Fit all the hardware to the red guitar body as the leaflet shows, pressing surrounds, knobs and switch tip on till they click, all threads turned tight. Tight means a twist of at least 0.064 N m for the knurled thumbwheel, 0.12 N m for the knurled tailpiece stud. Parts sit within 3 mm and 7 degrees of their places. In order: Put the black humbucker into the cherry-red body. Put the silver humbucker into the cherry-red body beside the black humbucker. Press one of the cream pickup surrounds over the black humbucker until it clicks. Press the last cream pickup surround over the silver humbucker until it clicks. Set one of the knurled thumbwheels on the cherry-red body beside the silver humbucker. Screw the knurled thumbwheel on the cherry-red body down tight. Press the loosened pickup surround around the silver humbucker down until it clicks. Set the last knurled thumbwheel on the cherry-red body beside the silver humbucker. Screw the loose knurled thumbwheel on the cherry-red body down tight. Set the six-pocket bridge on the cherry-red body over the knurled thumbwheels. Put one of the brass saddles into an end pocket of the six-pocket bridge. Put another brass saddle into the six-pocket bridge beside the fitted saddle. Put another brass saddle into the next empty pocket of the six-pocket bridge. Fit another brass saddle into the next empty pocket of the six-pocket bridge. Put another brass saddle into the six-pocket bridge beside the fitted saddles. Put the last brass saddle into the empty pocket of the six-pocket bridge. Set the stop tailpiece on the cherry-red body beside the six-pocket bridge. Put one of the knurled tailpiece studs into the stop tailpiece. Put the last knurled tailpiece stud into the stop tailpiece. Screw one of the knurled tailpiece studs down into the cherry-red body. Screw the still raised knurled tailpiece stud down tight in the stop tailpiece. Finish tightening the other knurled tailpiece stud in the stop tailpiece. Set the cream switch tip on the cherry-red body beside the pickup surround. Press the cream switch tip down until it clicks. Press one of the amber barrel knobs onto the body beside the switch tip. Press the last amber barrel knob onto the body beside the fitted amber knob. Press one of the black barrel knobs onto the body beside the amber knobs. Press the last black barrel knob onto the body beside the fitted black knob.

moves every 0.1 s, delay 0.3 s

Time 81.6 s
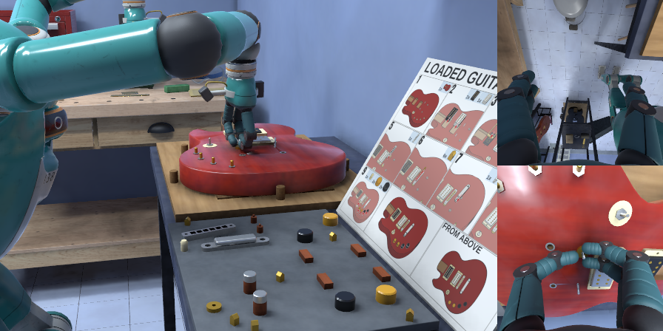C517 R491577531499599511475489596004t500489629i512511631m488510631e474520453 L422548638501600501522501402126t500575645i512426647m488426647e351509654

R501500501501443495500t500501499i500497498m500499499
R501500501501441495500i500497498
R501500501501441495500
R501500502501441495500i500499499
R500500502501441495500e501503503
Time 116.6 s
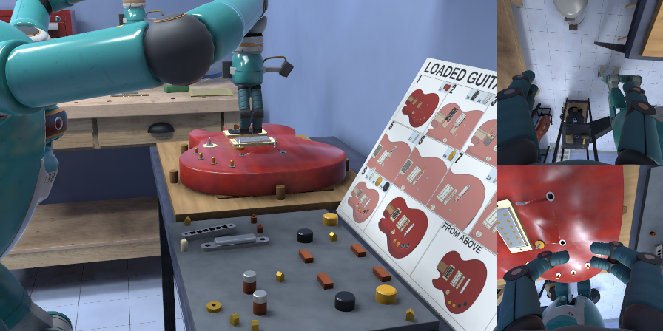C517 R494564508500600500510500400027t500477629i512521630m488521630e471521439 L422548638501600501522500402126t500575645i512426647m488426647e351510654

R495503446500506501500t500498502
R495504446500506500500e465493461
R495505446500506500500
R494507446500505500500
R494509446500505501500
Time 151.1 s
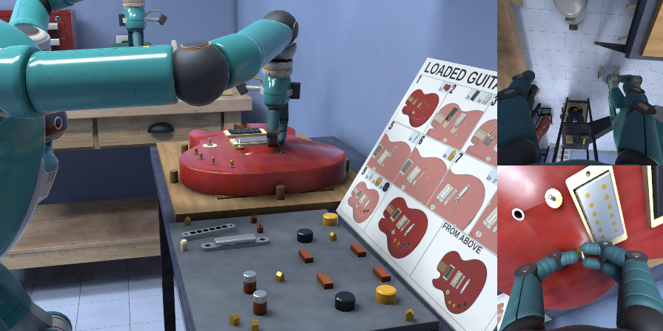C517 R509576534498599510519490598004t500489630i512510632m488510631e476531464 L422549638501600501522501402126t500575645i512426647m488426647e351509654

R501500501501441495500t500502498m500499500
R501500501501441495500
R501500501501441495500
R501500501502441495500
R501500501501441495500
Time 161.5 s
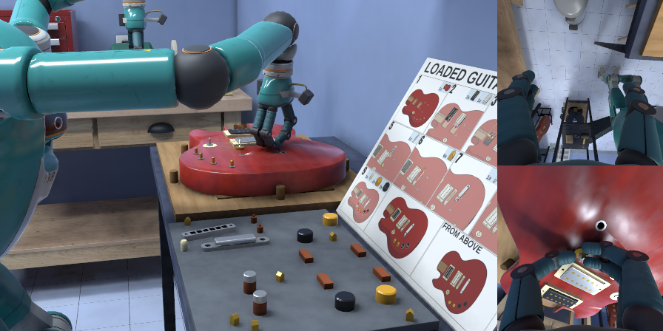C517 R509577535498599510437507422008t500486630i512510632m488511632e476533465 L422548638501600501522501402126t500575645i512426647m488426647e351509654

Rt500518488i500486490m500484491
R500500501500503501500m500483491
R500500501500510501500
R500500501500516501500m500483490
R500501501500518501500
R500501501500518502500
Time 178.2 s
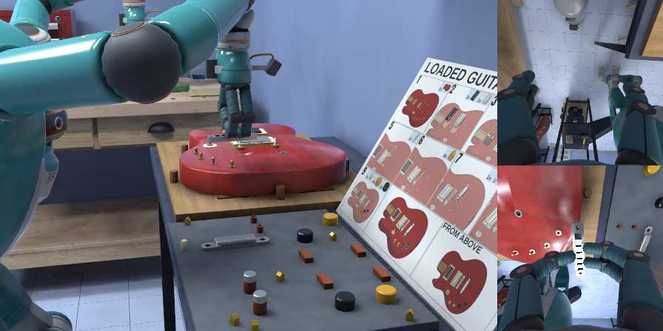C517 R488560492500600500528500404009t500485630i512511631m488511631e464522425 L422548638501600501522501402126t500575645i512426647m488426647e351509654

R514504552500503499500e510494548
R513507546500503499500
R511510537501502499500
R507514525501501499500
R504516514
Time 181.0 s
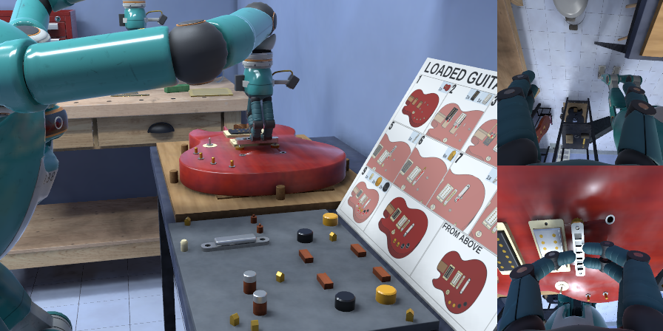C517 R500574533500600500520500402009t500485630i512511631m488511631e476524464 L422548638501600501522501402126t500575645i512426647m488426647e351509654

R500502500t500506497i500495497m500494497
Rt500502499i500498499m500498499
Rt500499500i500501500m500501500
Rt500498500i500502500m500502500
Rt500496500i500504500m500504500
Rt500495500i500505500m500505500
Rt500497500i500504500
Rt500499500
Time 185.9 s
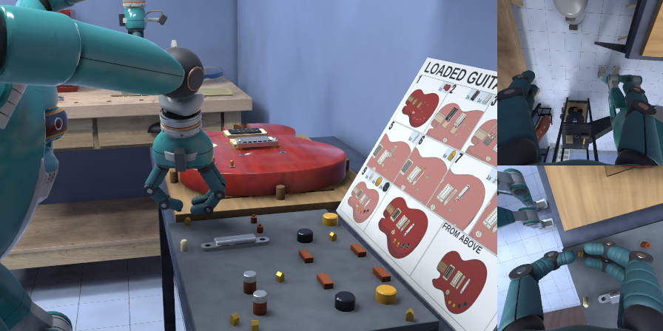C517 R470585464501596527600500498012t500485629i512514631m488514631e424513392 L422548638501600501522501402126t500575645i512426647m488426647e351510654

R500505500
R500504500
hold
hold
hold
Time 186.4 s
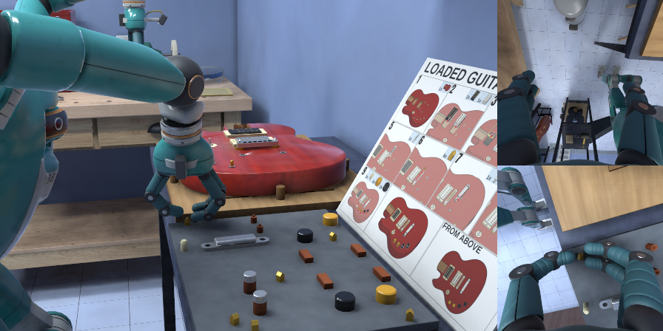C517 R470588464501596527600500498012t500485629i512514631m488514631e425514392 L422548638501600501522501402126t500575645i512426647m488426647e351510654

Rt500505500i500495500m500495500
hold
Rt500505500i500495500m500495500
Rt500504500i500495500m500495500
Rt500504500i500495500m500495500
Rt500500499i500500499m500498499
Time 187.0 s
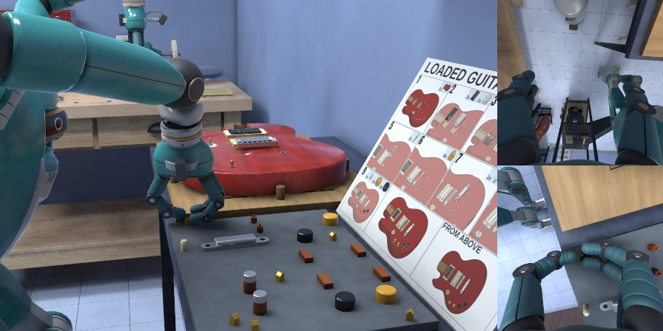C517 R470589464501596526600500498004t500489629i512510631m488510631e425514392 L422548638501600501522501402126t500575645i512426647m488426647e351510654

Ri500501499
hold
Rt500502499i500499500m500498499
hold
hold
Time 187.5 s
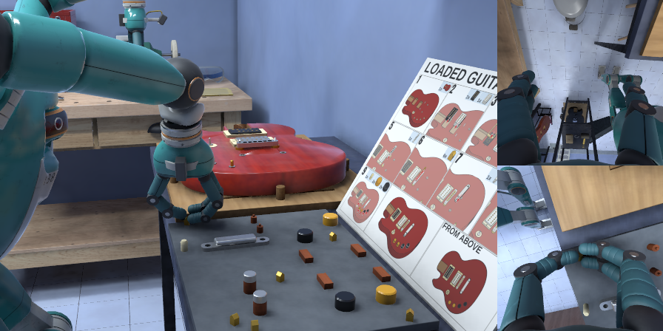C517 R470589464501596526600500498001t500489630i512507630m488508631e425514392 L422548638501600501522501402126t500575645i512426647m488426647e351510654

R500495500
R500488500
R501479500
R501471503500501500500
R503466510500504500500
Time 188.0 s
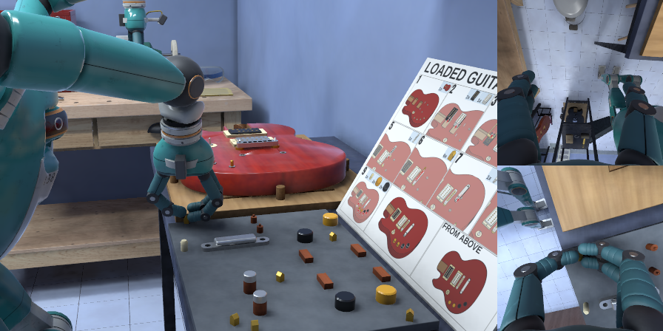C517 R470587464501596526600500498000t500490630i512506630m488509632e425514392 L422548638501600501522501402126t500575645i512426647m488426647e351510654

R506464516500506500500
R509467523499508501500
R510472527499511501500
R512479532500514500500e535507517
R513485535500516499500
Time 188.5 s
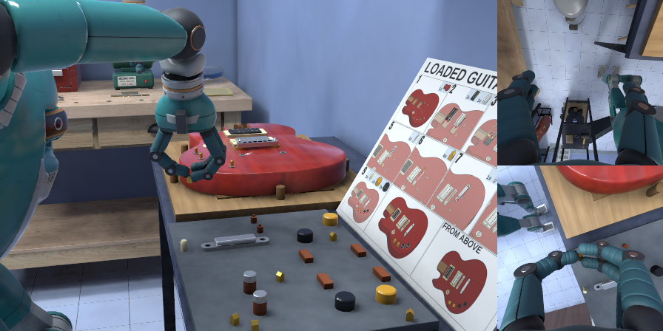C517 R472570469503597526600500491000t500490630i512506630m488509632e426513393 L422548638501600501522501402126t500575645i512426647m488426647e351510654

R513491538499519500500
R514496540499521500500
R514498541499521500500
R514499540499521500500
R514500540499522500500e531500540
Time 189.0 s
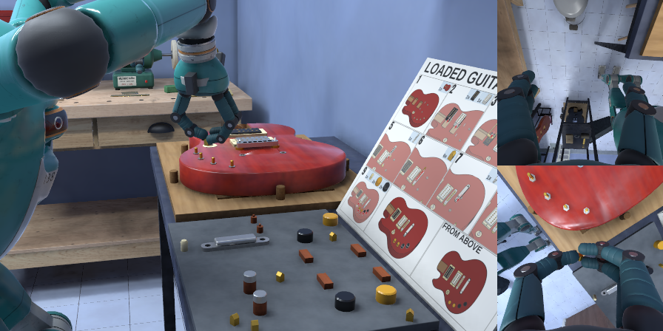C517 R478561488509597523593500462000t500490630i512506630m488509632e446518404 L422548638501600501522501402126t500575645i512426647m488426647e351509654

R514501540499522500500e527497542
R514502541500522500500
R515503541500521499500m500497498
R515503542500520499500
R514505540500518500500
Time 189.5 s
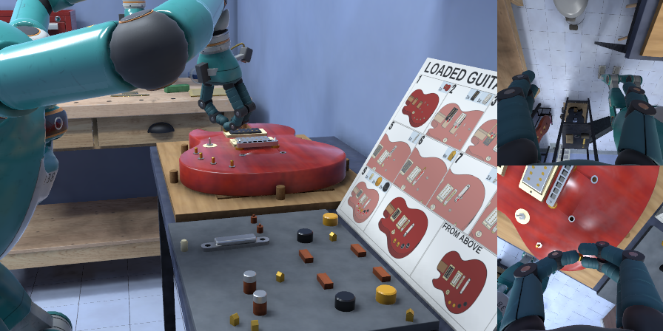C517 R486561510516597516570500429000t500490630i512506630m488509632e465519426 L422549638500600501522501402126t500575645i512426647m488426647e351510654

R512509534500514500500
R509514525500510500500
R505515514500506499500
R502514506
R501510502
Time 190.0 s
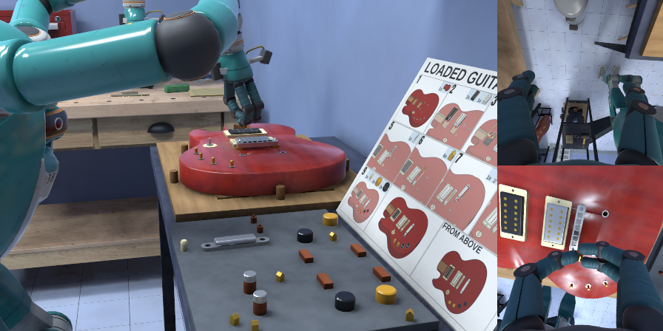C517 R494565530520598510544500410000t500490630i512506630m488509632e474520451 L422549638501600501522501402126t500575645i512426647m488426647e351510654

R500506500
R500503499
hold
hold
hold
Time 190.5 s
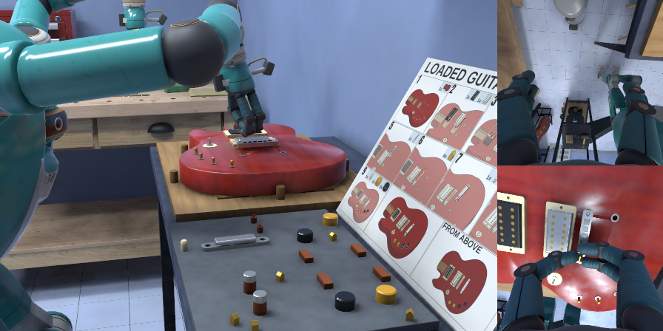C517 R495570533521597509541500409000t500490630i512506630m488509632e475523455 L422548638501600501522501402126t500575645i512426647m488426647e351510654

R500501500499499504500
R500502500498498507500
R500503500498498506500
R500503500498499504500
R500503500
R500503500
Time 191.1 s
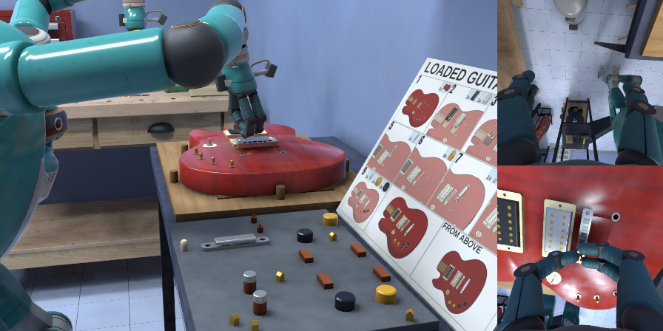C517 R495571533515598508542501409000t500490630i512506630m488509632e475524456 L422548638501600501522501402126t500575645i512426647m488426647e351510654

hold
R500501500
hold
hold
hold
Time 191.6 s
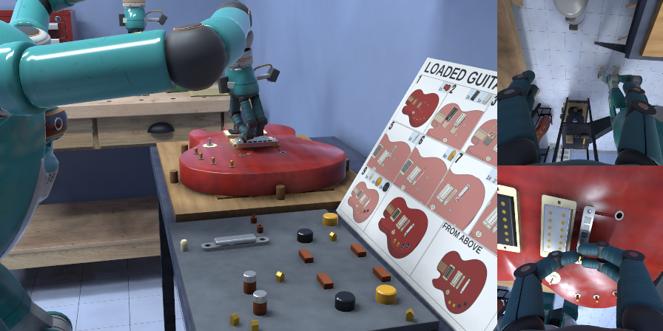C517 R495572533512599506543501410000t500490630i512506630m488509632e475525457 L422548638501600501522501402126t500575645i512426647m488426647e351510654

R501501499
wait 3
R500501501
R500502501
R499503500
hold
R500501500
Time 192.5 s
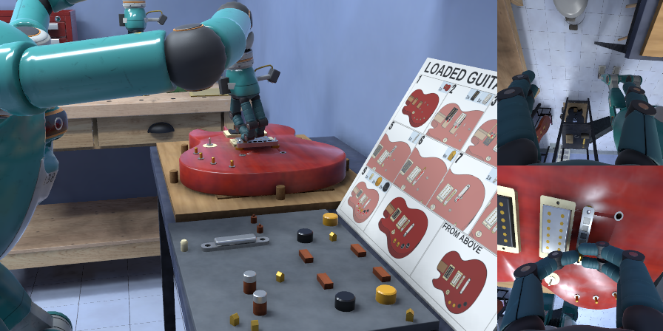C517 R495573533512599506543501410000t500490630i512506630m488509632e475525457 L422548638501600501522501402126t500575645i512426647m488426647e351510654

hold
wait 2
Rt500501500m500498499
Rt500499500m500499500
Rt500498500i500502500m500502500
Rt500497500i500503500m500503500
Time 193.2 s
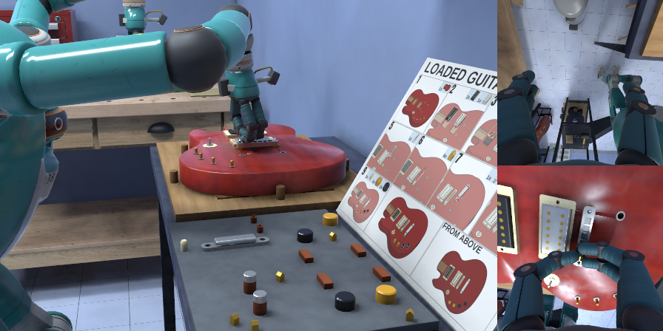C517 R495574533512599506543500410000t500490630i512506630m488509632e475525457 L422548638501600501522501402126t500575645i512426647m488426647e351510654

Rt500495500i500507500m500506500
Rt500497499i500507500
Rm500503499
hold
R500496499
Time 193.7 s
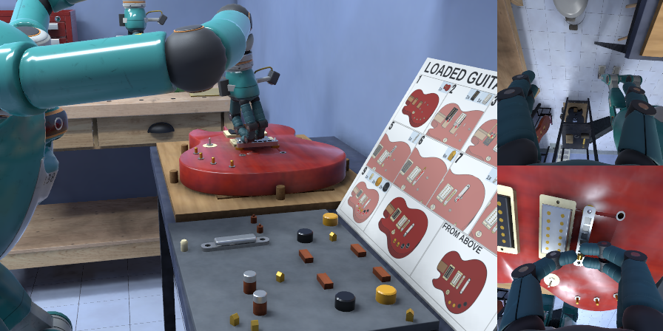C517 R495574533512599506543501410007t500486630i512509630m488511631e475525457 L422548638501600501522501402126t500575645i512426647m488426647e351510654

R500489498
R500483492
R501482482
R501485470
R500489459501500499500
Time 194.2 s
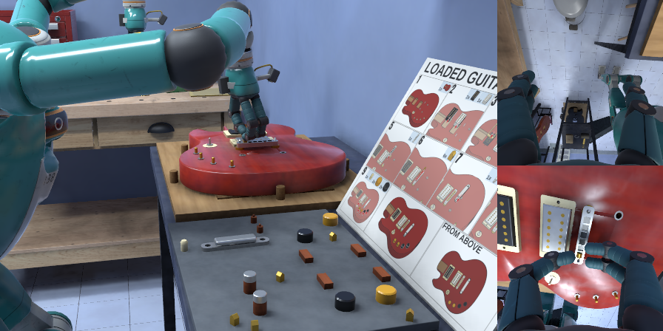C517 R495572532512599506543501410012t500485629i512514630m488514631e475524457 L422548638501600501522501402126t500575645i512426647m488426647e351510654

R500493452e486494454
R500496448
R501499446500501499500
R501501446
R501501446500500499500
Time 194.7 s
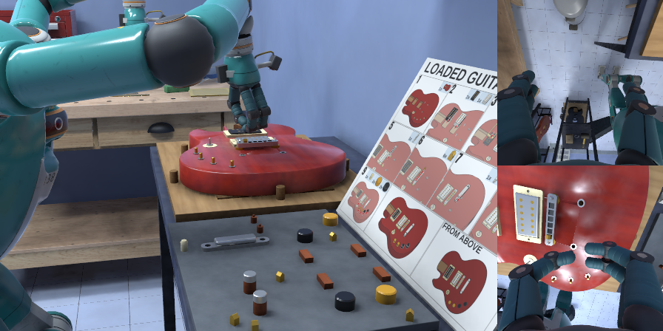C517 R495564515513599507543501410012t500485629i512514630m488514631e471521440 L422548638501600501522500402126t500575645i512426647m488426647e351510654

R500502446500500499500
R500503446501500499500
R500504446501500499500
R501504447
R501505447500501499500
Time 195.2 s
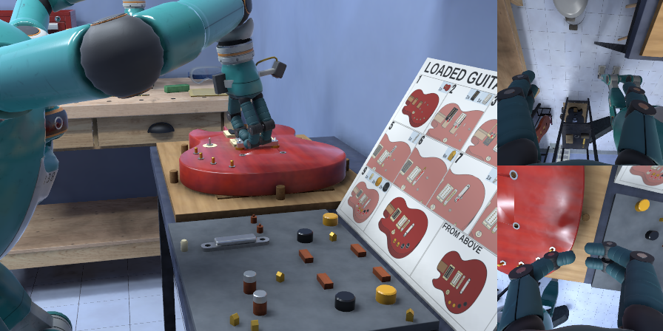C517 R496564485516598508542500409012t500485629i512514630m488514631e457520414 L422549638501600501522500402126t500575645i512426647m488426647e351509654

R501506446
R500506446501500498500
R500507446501500498500
R500508446
R500509447500501499500
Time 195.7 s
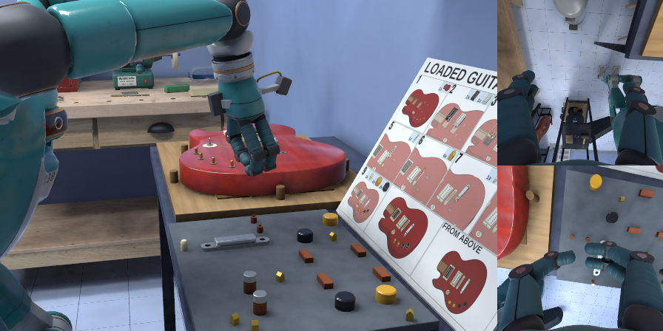C517 R496567456518598508541500409012t500485629i512514630m488514631e435516397 L422548638501600501522500402126t500575645i512426647m488426647e351509654

R500509447e473493494
R500509446500500499500e477495495
R500508447501500498500e481495497
R500509447e486496498
R499510447500500499500e491498499
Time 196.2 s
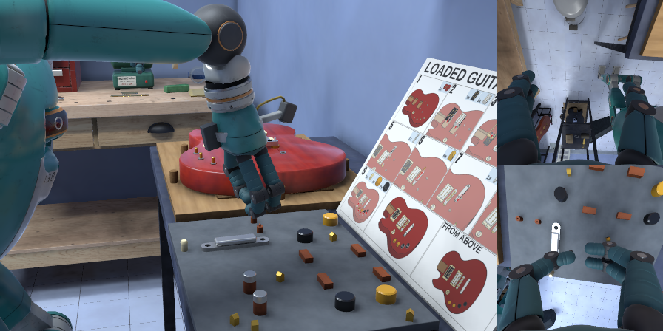C517 R497571427521597510541500409012t500485629i512514630m488514631e417510391 L422549638501600501522501402126t500575645i512426647m488426647e351510654

R500511451e495500499
R500513457e499502499
R501514469500500499500
R500515482
R499513491
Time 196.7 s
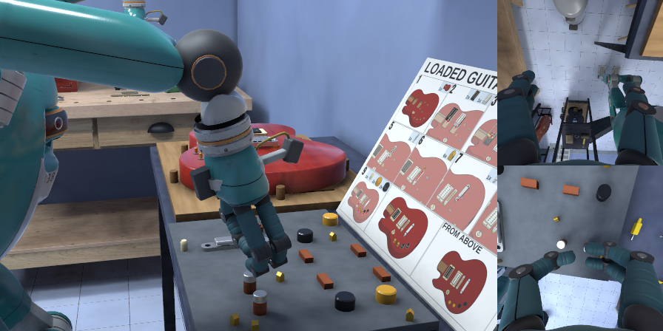C517 R497576398523597511541500409012t500485629i512514630m488514631e410509390 L422548638501600501522501402126t500575645i512426647m488426647e351509654

R500508497
R500504500
hold
hold
R500500500
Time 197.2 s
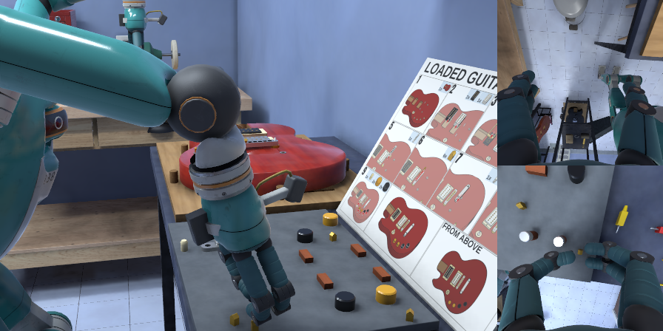C517 R497583388524596511541500409012t500485629i512514630m488514631e412510390 L422548638501600501522501402126t500575645i512426647m488426647e351509654

hold
R500503500
R501508500
R501510501
R501508501
R500506500
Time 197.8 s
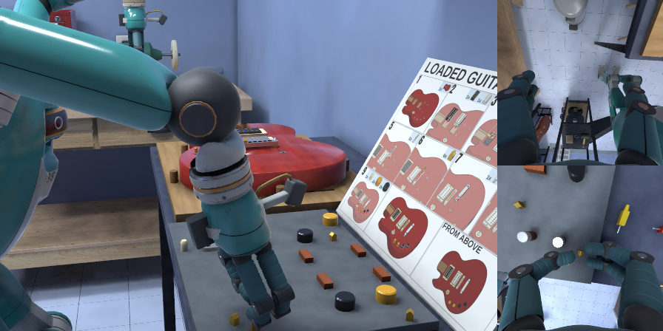C517 R497584388524596511541500409012t500485629i512514630m488514631e412510390 L422548638501600501522501402126t500575645i512426647m488426647e351509654

R500504500
R500503500
R500502500
hold
hold
